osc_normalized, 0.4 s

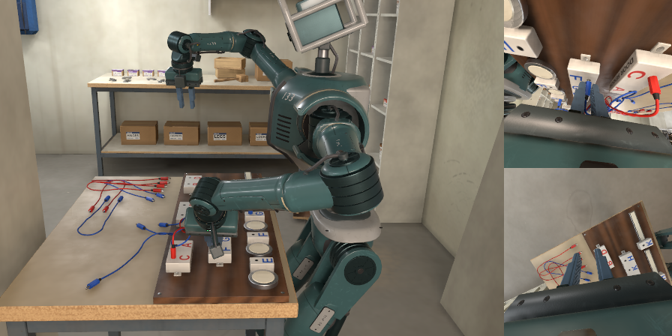R 404 -329 1138, -7 -25 -96, -97 25 0, 26. L 303 239 926, -5 -62 -79, 100 -9 1, 11. Base. Camera 285 1222 1432, -6 -95 -31, -100 6 3

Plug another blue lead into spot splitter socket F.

[0.000, 0.000, 0.000, 0.000, 0.000, 0.000, 0.53, -0.001, 0.000, -0.049, 0.000, 0.000, 0.000, 0.87, 0.000, 0.000, 0.000]
